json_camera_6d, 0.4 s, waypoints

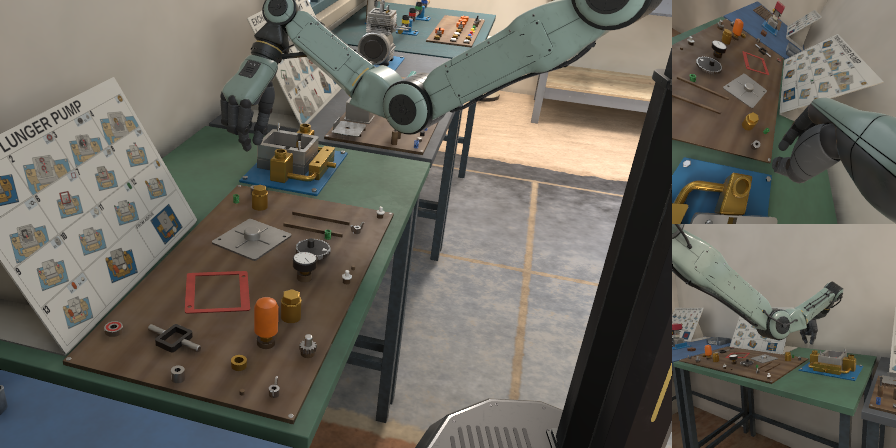R -172 -172 1436, -6 87 49, -55 38 -75, 4, tips 19 39 148, 21 73 150, 7 52 90, -14 48 80. Base. Camera 1458, 6 -88 -48
{"arm": {"position": [-0.172, -0.172, 1.436], "rotation": [0.836, 0.307, -0.455, -0.546, 0.381, -0.746], "gripper": 0.004, "thumb": [0.019, 0.039, 0.148], "index": [0.021, 0.073, 0.150], "middle": [0.007, 0.052, 0.090], "ring": [-0.014, 0.048, 0.080]}, "base": [0.000, 0.000, 0.000]}

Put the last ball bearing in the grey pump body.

{"arm": {"position": [-0.212, -0.100, 1.320], "rotation": [0.695, 0.380, -0.611, -0.717, 0.300, -0.629], "gripper": 0.004, "thumb": [0.019, 0.039, 0.148], "index": [0.021, 0.074, 0.150], "middle": [0.007, 0.052, 0.090], "ring": [-0.014, 0.048, 0.080]}, "base": [0.000, 0.000, 0.000]}
